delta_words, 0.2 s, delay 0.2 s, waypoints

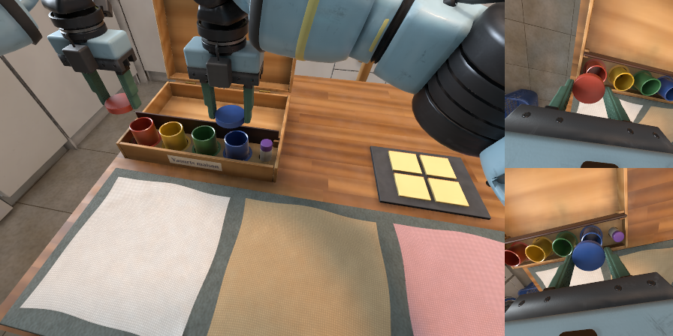R -41 266 357, 0 100 0, 98 0 -19, 56. L -261 267 401, 1 100 0, 98 -1 -20, 55. Base. Head 0 50. Camera 405, 0 77 64, 100 0 0

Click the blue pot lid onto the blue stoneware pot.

R right 3 down 7 away 1 tipaway 0 close 10 L right 5 down 7 away 2 tipaway 0 close 9
